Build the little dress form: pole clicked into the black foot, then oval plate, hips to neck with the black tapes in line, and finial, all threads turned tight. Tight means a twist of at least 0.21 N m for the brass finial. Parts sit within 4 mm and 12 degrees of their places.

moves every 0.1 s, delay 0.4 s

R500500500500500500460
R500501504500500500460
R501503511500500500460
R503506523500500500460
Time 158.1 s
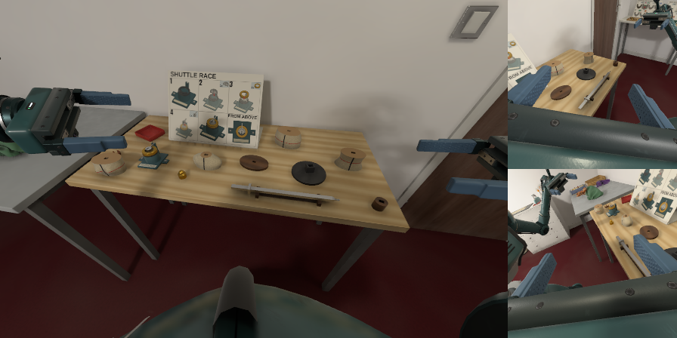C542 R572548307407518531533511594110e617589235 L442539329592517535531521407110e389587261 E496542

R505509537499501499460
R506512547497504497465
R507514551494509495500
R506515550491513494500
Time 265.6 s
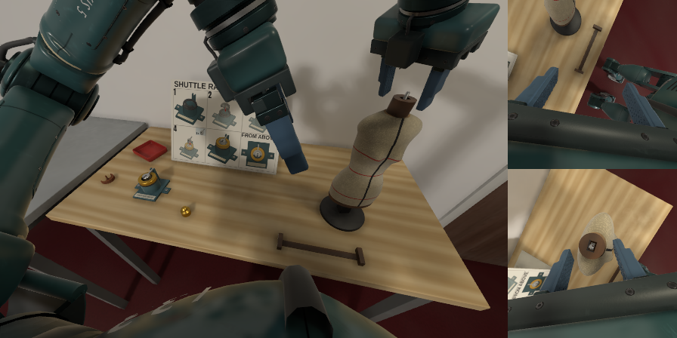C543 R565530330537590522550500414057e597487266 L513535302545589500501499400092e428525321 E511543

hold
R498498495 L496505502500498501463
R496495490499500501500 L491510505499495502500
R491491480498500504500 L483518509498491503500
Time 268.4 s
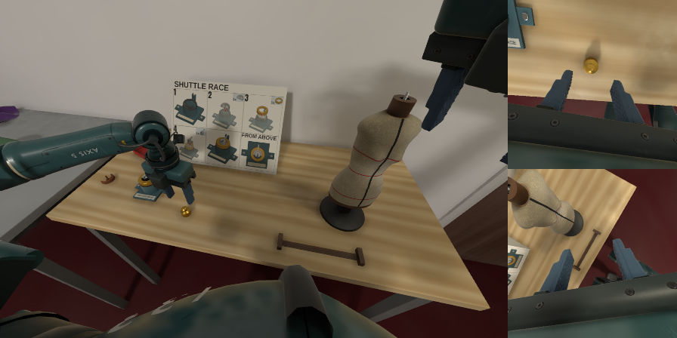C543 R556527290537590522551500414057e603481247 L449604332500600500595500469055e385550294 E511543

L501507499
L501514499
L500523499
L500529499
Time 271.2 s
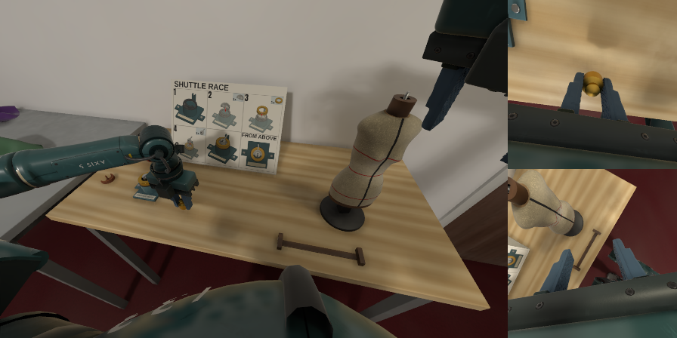C543 R556527290537590522551500414057e603481247 L450608332500600501598500481025e386551294 E511543

L530466505500481501500
L531464505500481500500
L531464504500481500500e527480522
Re500500500 L530463503500481500500e525465519
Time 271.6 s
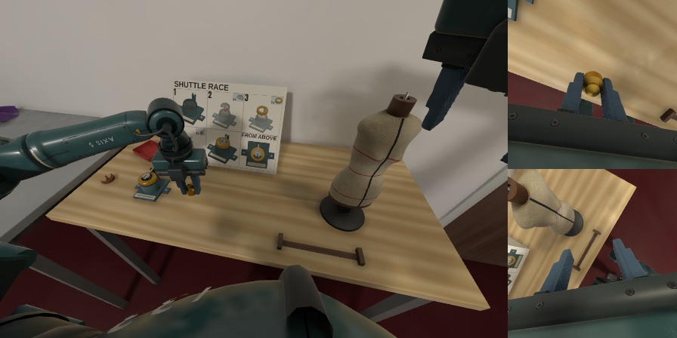C543 R556527290537590522551500414057e603481247 L461594334500600500600500510025e394550303 E511543

L528462502500481500500e524455514
L525460500501481500500e521457509
R500499500 L522459499501481500500e521458505
L519459498500481500500e520465503
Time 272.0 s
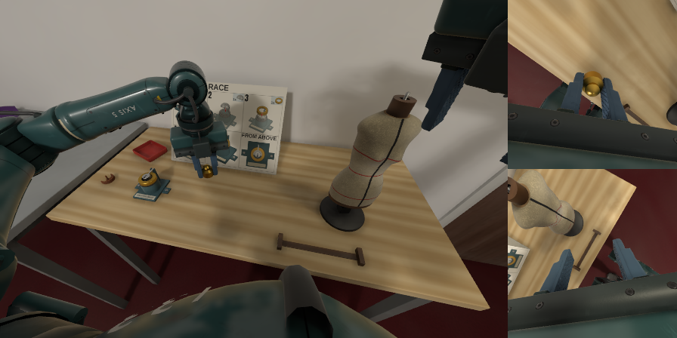C543 R556527290537590522551500414057e603481247 L474578335500600500593500537025e406541313 E511543

L517459497500481500500e518464499
L513458496500481500500e514459493
L510457494500481500500e512461490
L507456493500481500500e510463487
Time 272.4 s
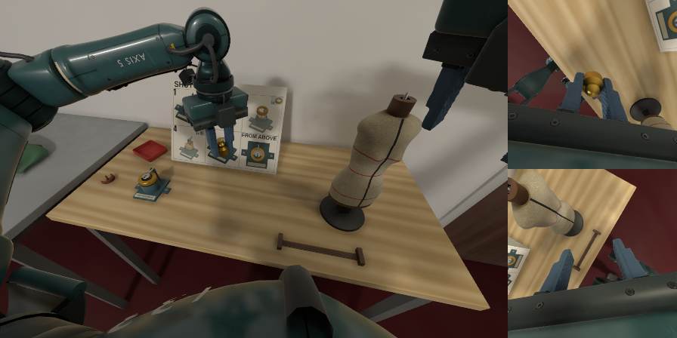C543 R556527290537590522551500414057e603481247 L484561335499600500578500562025e415523316 E511543

L504457492500481500500e508460482
L502458491501482500500e506462480
L500461491501484500500e506468481
L499472494500488500500e505478485
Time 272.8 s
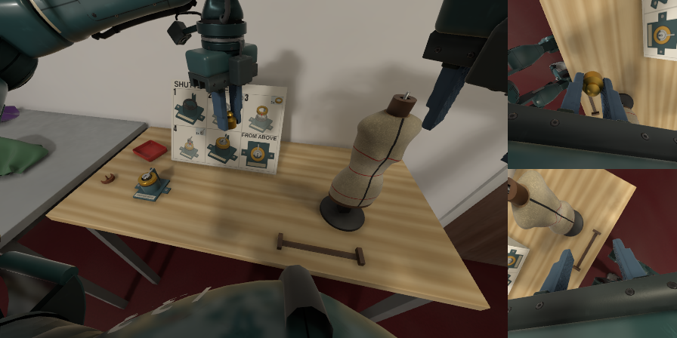C543 R556527290537590521551500414057e603481247 L489542333499600499558501582025e421506312 E511543

L499482497500492500500e503485489
L500492499e502493495
L500498499500499500500e501498498
hold
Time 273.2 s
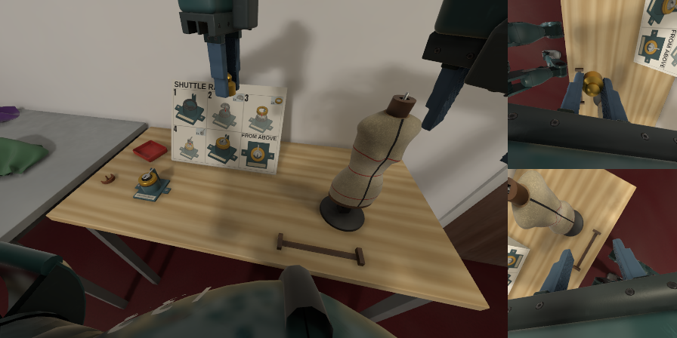C543 R556527290537590522551500414057e603481247 L490526329500600500537500593025e423492304 E511543

L500500500
B500499499
B502496492
B505490478
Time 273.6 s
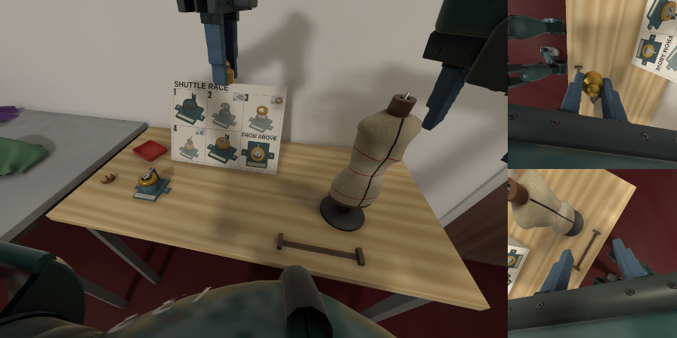C543 R556526290537590522551500414057e603481247 L490524328500600500534501594025e424490302 E511543

B510482461
B513476447
B515471437
B516468431
B517467430
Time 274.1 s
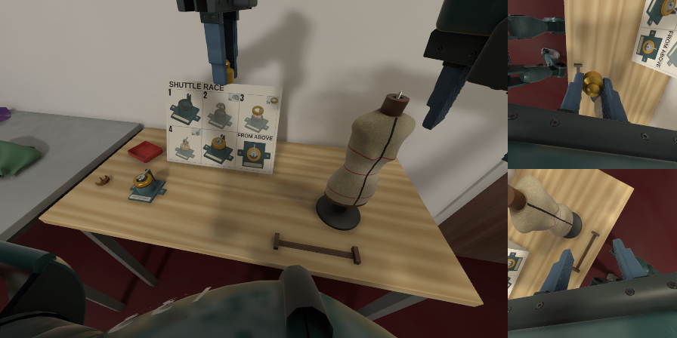C543 R556526290537590522551500414057e606481245 L490524329500600500534500594025e427490304 E511543

B516469433
B515472439
B512477450
B509484464
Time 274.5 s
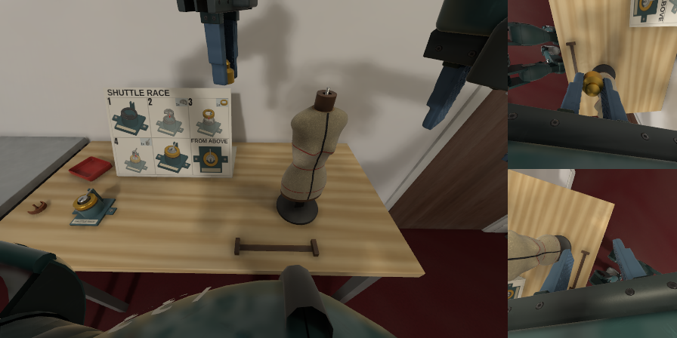C543 R556526290537590522551500414057e606481244 L490524329500600500534501594025e428490305 E511543

B505491479
hold
hold
hold
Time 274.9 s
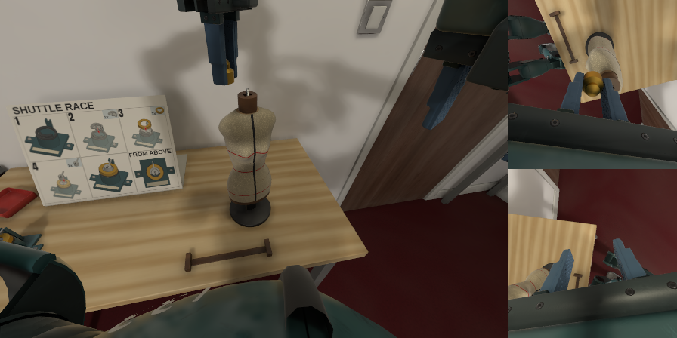C543 R556527290537591522551500414057e604481246 L490524329499600500534501594025e425490303 E511543

hold
hold
L500500503
L499500506e501496497
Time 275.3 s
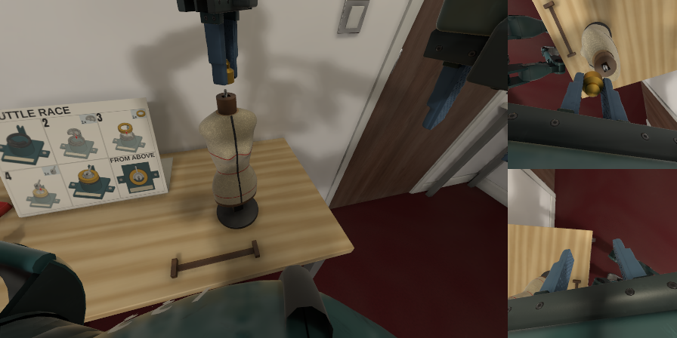C543 R556526290537590522551500414057e603481247 L490524329500600500534500594025e424490302 E511543

L499501510e502494496
L499502512e502497498
L499505510
L499508506
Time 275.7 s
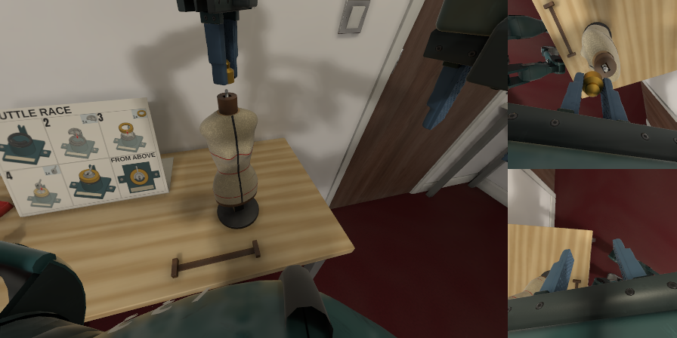C543 R556526290537590522551500414057e603481247 L489524329500600500534500594025e424490302 E511543

L499508503
L500507501
L500504500
L500503500
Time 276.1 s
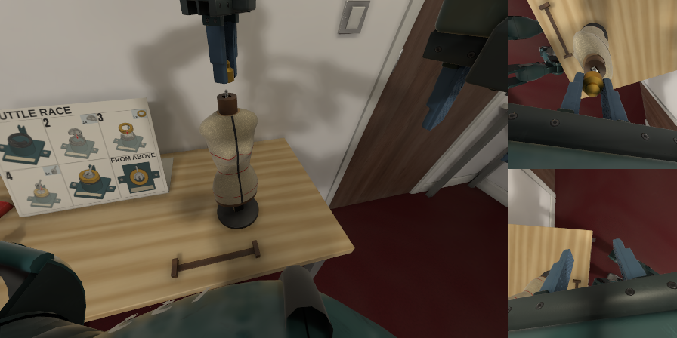C543 R556527290537590522551500414057e603481247 L489526334500600500534500594025e424490302 E511543

L500503500
L500505500
L500506500
L500507500
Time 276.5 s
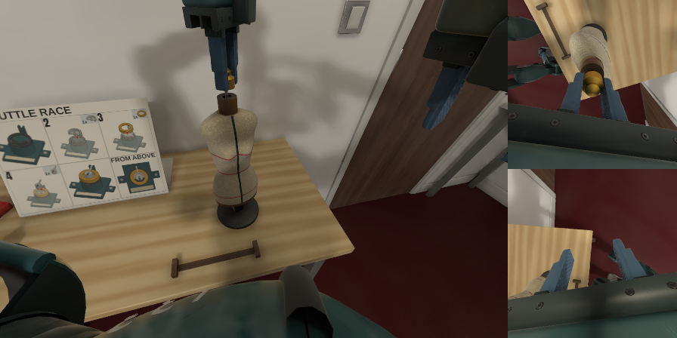C543 R556527290537590522551500414057e603481247 L489528334500600500534500594025e424490303 E511543

L500508500500500500500
L500509500
L500510500
hold
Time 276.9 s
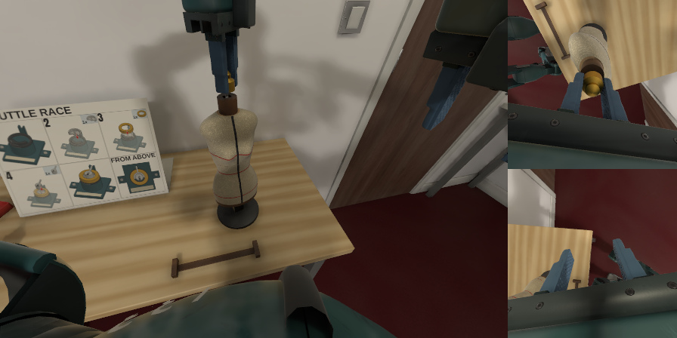C543 R556527290537590522551500414057e603481247 L489529334500600500534500594025e424491303 E511543

hold
L499507500
L499503500
L499501500
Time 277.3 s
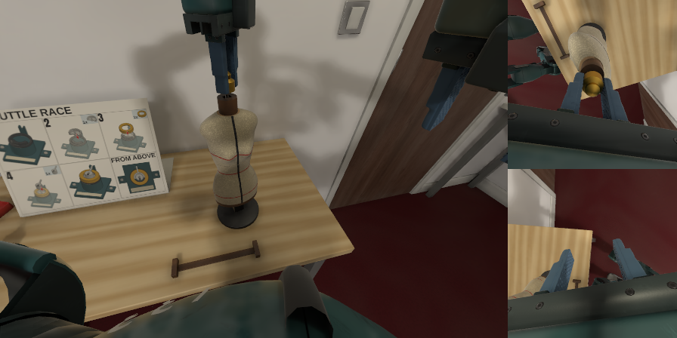C543 R556527290537590522551500414057e603481247 L489529334500600501534499594025e423491303 E511543

L499498500
hold
hold
hold
L501501499
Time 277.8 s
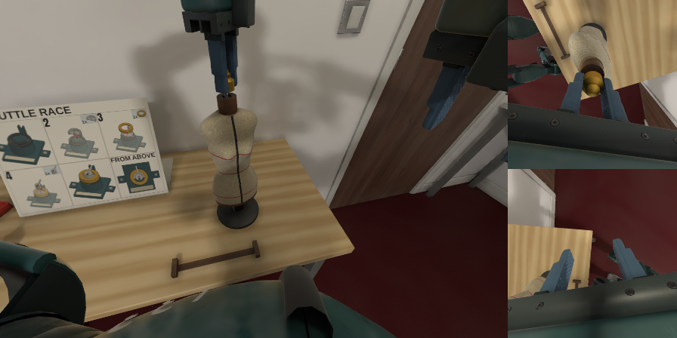C543 R556527290537590522551500414057e603481247 L489529334500600500534500594025e423491303 E511543

L500503500
L500504500
L500505500
L500505500
L500505500
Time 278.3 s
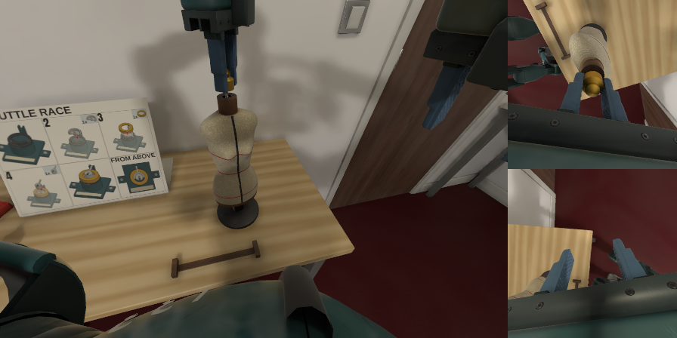C543 R556526290537590522551500414057e603481247 L489529334500600500534500594025e423491303 E511543

hold
hold
L501502500499523500500
L501502500499546500500
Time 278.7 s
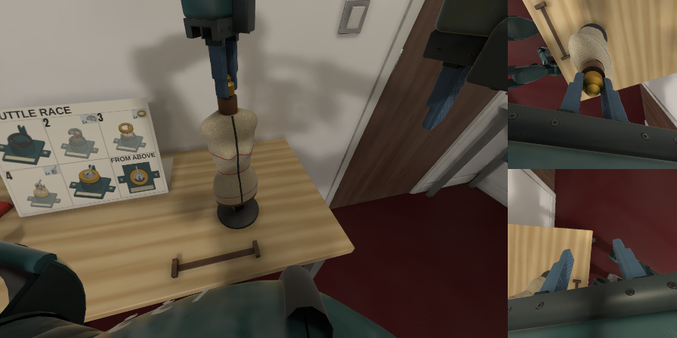C543 R556527290537590522551500414057e603481247 L489531334500600500534500594025e423491303 E511543

L500502500499554500500
L501502500499555501500
L501502500499556501500e501510507
L501502500498556501500
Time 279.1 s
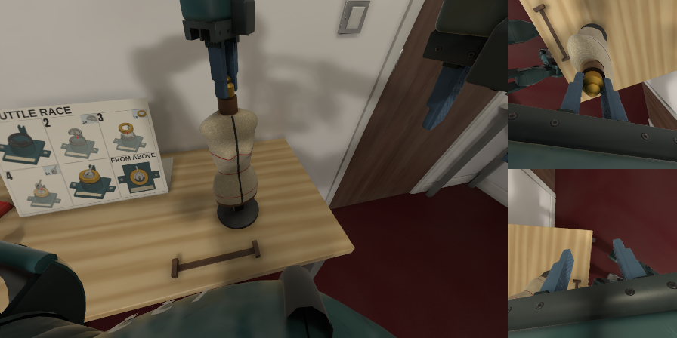C543 R556527290537590522551500414057e603481247 L489531334500600500554500584025e423494305 E511543

L500502500498555501500e501502502
L500502500499556501500e501499500
L501502500499556501500e501498499
L501502501499556501500
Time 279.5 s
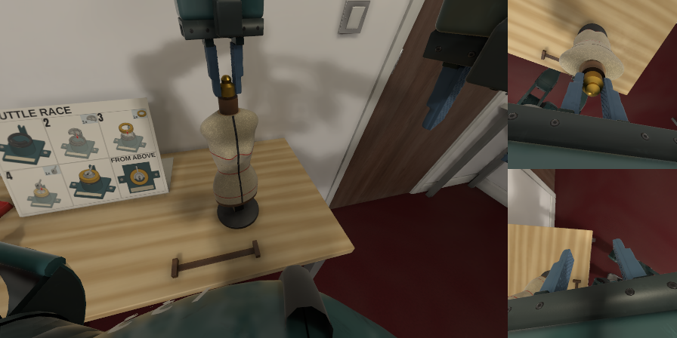C543 R556526290537590522551500414057e603481247 L489531334501600501598499519025e422498308 E511543

L501502500499555501500e502500501
L501502500499556501500e501500500
L501502500500556501500e501498499
L501502500499556501500e501501501
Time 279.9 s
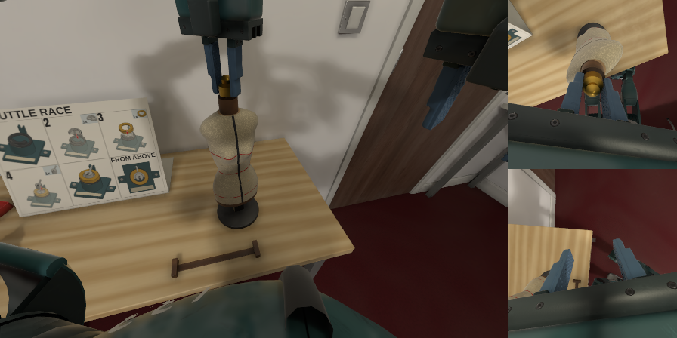C543 R556526290537590522551500414057e603481247 L489531334501600500581499441025e422498308 E511543

L501502500499556501500e501500501
L501502500499556501500e501501501
L501502500499556501500e502499500
L501502500499556501500e502500500
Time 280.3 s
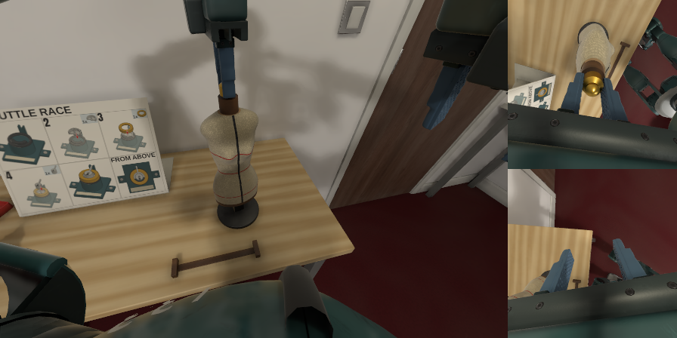C543 R556526290537590522551500414057e603481247 L489531334501600500513500401025e422498308 E511543

L502502499499555501500e502502502
L501502499499556501500e502500501
L501502499499556502500e502500501
L501502499499556502500e502499500
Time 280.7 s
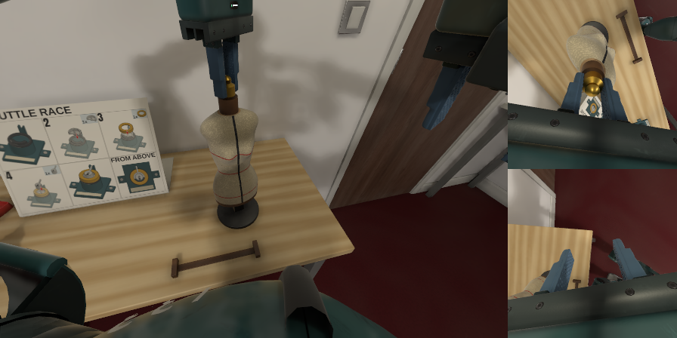C543 R556526290537590522551500414057e603481247 L489531334501600500436501423025e422498308 E511543

L501502500499556502500
L501502499499556501500e502507505
L501502499499555501500
L501502499499552502500
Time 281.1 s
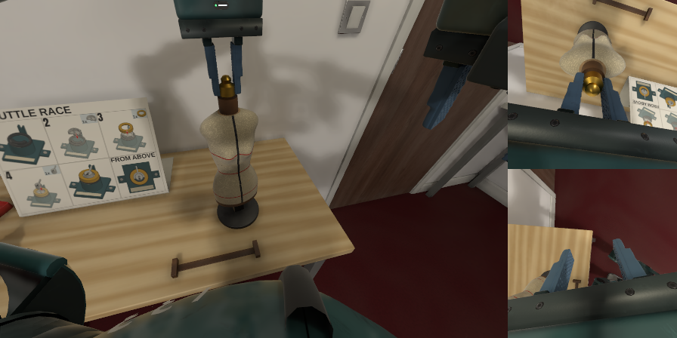C543 R556526290537590522551500414057e603481247 L489531334501600500400501494025e422498308 E511543

L501502499500533502500
L501502499500513501500
hold
hold
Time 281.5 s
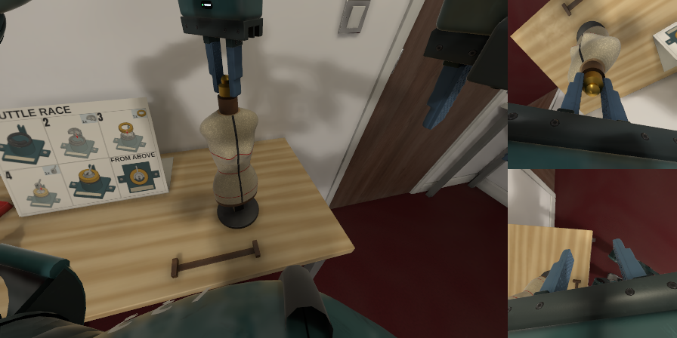C543 R556526290537590522551500414057e603481247 L489531334501600500427501568025e423502310 E511543

L501502500500500501513
hold
hold
hold
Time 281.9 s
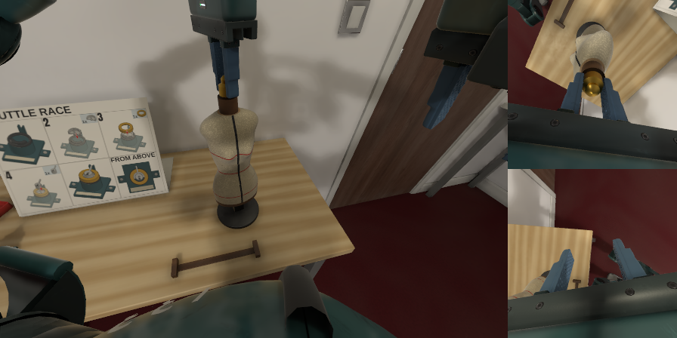C543 R556526290537590522551500414057e603481247 L489531334501600500442500582025e423503311 E511543

L499500500500496500500
L500500500500477500500e498493496
L500499500501457500500e498487492
L499499500501447500500e498480486
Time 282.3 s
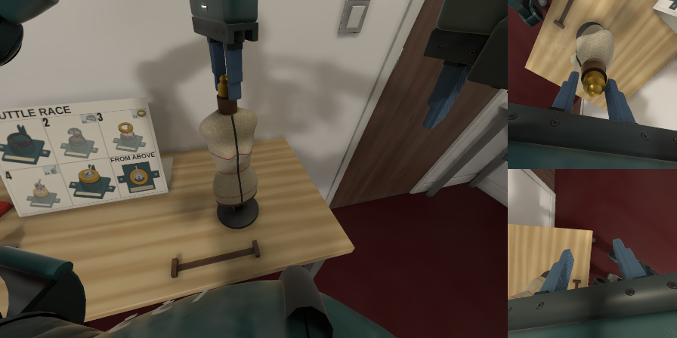C543 R556526290537590522551500414057e603481247 L489531334500600500442500582038e423503311 E511543

L499500500501445499500
L500500500501445499500e499486489
L500500500501445500500
L499499500501445500500
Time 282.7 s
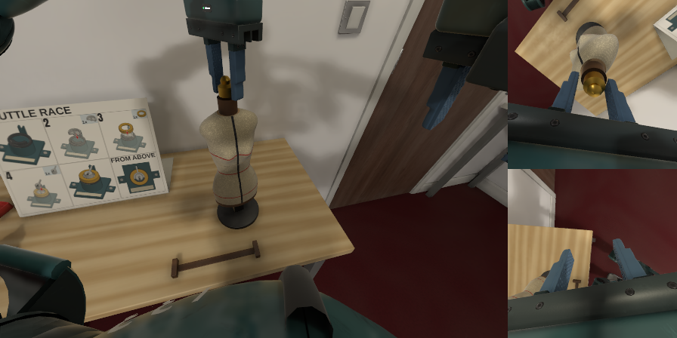C543 R556527290537590522551500414057e603481247 L489532334500600500414500550038e423498308 E511543

L499500500501445499500e500488491
L500500500501445499500
L500499500501445500500e503487489
L500500500501446500500
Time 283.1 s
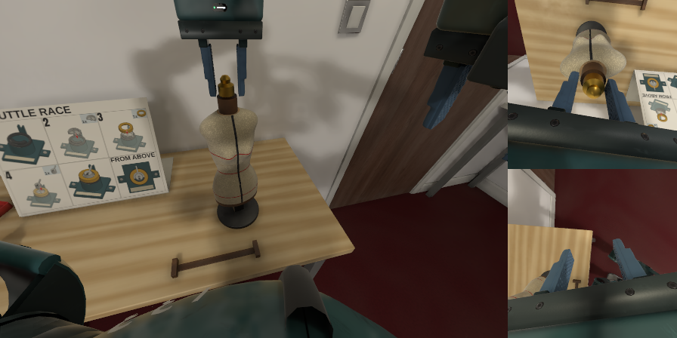C543 R556526290537590522551500414057e603481247 L489531334500600500404500471038e423492304 E511543

L500500500501446499500
L500500500501445499500
L499499500501444500500
L500500500501444500500
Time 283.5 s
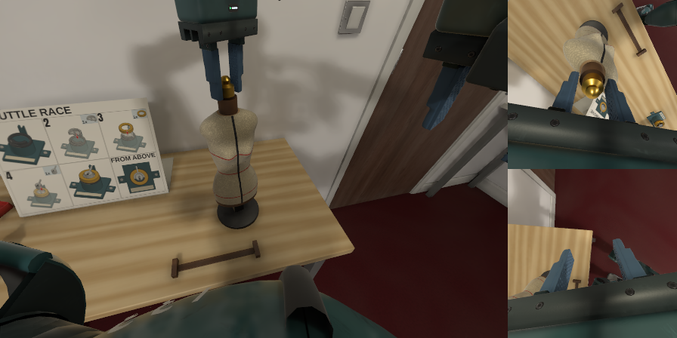C543 R556526290537590522551500414057e603481247 L489531334500600500456500410038e424487299 E511543

L500500500501445500500e506487487
L500500500501445499500e504491491
L500499500501446499500e500498497
L499500500501445500500e498502502
